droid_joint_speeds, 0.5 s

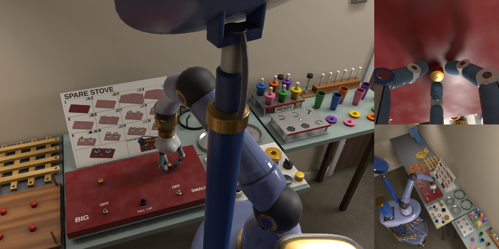R joints -54 41 -21 102 21 41 49, 432 288 75, -1 0 -100, 89 -46 0, 27, tips 0 -22 146, 19 11 147, -19 11 147. Torso joints 575. Base. Camera -416 198 948, 78 2 -63, 2 -100 -1

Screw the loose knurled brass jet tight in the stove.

[0.42, -0.07, 0.57, 0.02, -0.56, -0.08, -1.79, 0.81, 0.000, 0.000, 0.000, 0.000, 0.000, 0.000, 0.000, 0.000, 0.000, 0.000, 0.000, 0.000, 0.000]
